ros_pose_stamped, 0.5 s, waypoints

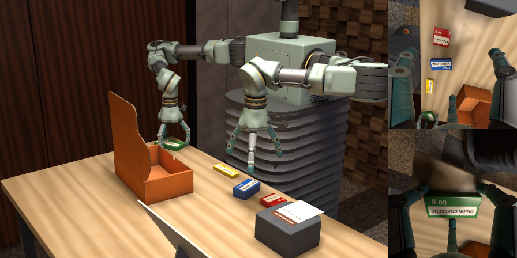R 341 -284 16, 0 0 -100, 17 99 0, 102, tips 0 -59 147, 51 30 147, -51 30 147. L 410 241 150, 0 0 -100, 74 67 0, 142, tips 0 82 146, 71 -41 147, -71 -41 147. Base. Camera 1233 1084 657, -56 -76 -34, -80 59 -1
right_pose: {position: {x: 0.3411, y: -0.2840, z: 0.0160}, orientation: {x: -0.087, y: -0.996, z: 0.000, w: 0.001}}
right_gripper: {position: 0.1024}
right_thumb: {thumb_x: 0.0000, thumb_y: -0.0592, thumb_z: 0.1470}
right_index: {index_x: 0.0512, index_y: 0.0296, index_z: 0.1471}
right_middle: {middle_x: -0.0513, middle_y: 0.0297, middle_z: 0.1469}
left_pose: {position: {x: 0.4096, y: 0.2413, z: 0.1498}, orientation: {x: 0.408, y: 0.913, z: 0.001, w: 0.001}}
left_gripper: {position: 0.1421}
left_thumb: {thumb_x: 0.0000, thumb_y: 0.0825, thumb_z: 0.1465}
left_index: {index_x: 0.0709, index_y: -0.0410, index_z: 0.1466}
left_middle: {middle_x: -0.0709, middle_y: -0.0406, middle_z: 0.1466}
base: {forward: 0.0000, left: 0.0000, turn_left: 0.000}

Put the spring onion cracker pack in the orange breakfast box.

right_gripper: {position: 0.0912}
right_thumb: {thumb_x: 0.0000, thumb_y: -0.0547, thumb_z: 0.1470}
right_index: {index_x: 0.0460, index_y: 0.0265, index_z: 0.1470}
right_middle: {middle_x: -0.0451, middle_y: 0.0263, middle_z: 0.1469}
left_pose: {position: {x: 0.4097, y: 0.2412, z: 0.1498}, orientation: {x: 0.408, y: 0.913, z: 0.001, w: 0.002}}
left_thumb: {thumb_x: 0.0000, thumb_y: 0.0820, thumb_z: 0.1463}
left_index: {index_x: 0.0710, index_y: -0.0412, index_z: 0.1465}
left_middle: {middle_x: -0.0713, middle_y: -0.0406, middle_z: 0.1465}
base: {forward: -0.0001, left: 0.0001, turn_left: 0.000}
